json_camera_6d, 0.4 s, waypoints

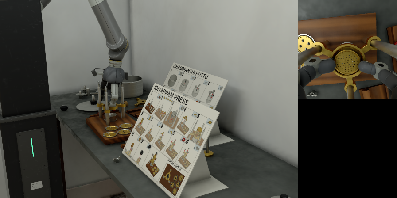R -177 21 1868, -14 96 24, -26 -27 93, 40, tips 0 -33 159, 30 95 176, 0 30 161, -30 95 176. Base. Camera 1437, -3 -96 -29
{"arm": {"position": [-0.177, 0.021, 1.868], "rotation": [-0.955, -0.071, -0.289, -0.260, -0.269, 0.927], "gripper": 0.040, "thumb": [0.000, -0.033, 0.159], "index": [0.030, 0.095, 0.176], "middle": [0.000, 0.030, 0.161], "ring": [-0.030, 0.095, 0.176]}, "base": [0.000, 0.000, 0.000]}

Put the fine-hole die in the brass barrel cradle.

{"arm": {"position": [-0.177, 0.021, 1.868], "rotation": [-0.955, -0.071, -0.289, -0.260, -0.269, 0.927], "gripper": 0.048, "thumb": [0.000, -0.038, 0.159], "index": [0.030, 0.100, 0.174], "middle": [0.000, 0.035, 0.161], "ring": [-0.030, 0.101, 0.173]}, "base": [0.000, 0.000, 0.000]}
